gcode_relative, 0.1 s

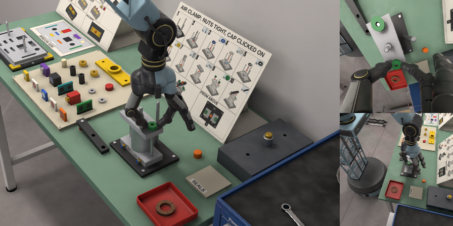R 624 -245 153, 0 0 -100, 91 -41 0, 21, tips 0 -23 175, 30 101 174, 0 21 177, -30 99 175. Base. Camera -7 -1116 981, 50 63 -60, 80 -60 4

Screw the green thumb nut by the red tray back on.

G91 G1 X0.0 Y0.0 Z0.0 A0.1 B0.0 C-10.9 S6.1
M100 (ring) 0.0 -3.2 0.7
